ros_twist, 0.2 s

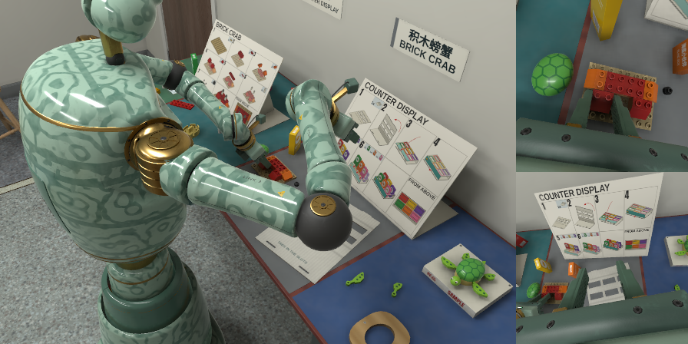R 508 -247 327, 69 12 -71, 17 -98 0, 44. L 476 67 34, 52 0 -85, 0 -100 0, 30. Base. Camera -123 -872 956, 39 64 -66, 85 -53 0

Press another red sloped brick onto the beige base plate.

right_twist: {linear: {x: 0.000, y: 0.000, z: 0.000}, angular: {x: 0.00, y: 0.00, z: 0.00}}
right_gripper: {position: 0.044}
left_twist: {linear: {x: 0.005, y: -0.003, z: 0.002}, angular: {x: 0.00, y: 0.00, z: 0.00}}
left_gripper: {position: 0.000}
cmd_vel: {linear: {x: 0.000, y: 0.000}, angular: {z: 0.00}}
